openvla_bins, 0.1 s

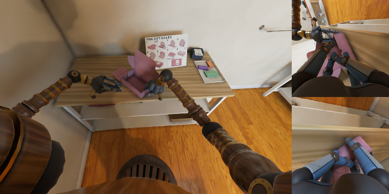R 36 -35 971, -33 36 87, -78 -62 -4, 0, tips 0 42 134, 32 5 190, 1 45 190, -35 10 190. L -220 -59 863, 85 25 47, -38 90 21, 0, tips 0 -26 162, 32 -5 189, -1 -36 191, -32 -3 190. Base. Head 8 55. Camera 1608, 0 -57 -82

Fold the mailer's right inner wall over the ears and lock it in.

128 127 127 127 130 128 0 128 129 127 128 128 128 127 127 129 129 127 128 128 128 128 128 128 128 0 128 128 128 128 128 128 128 127 128 128 128 128 128 128 128 128 128
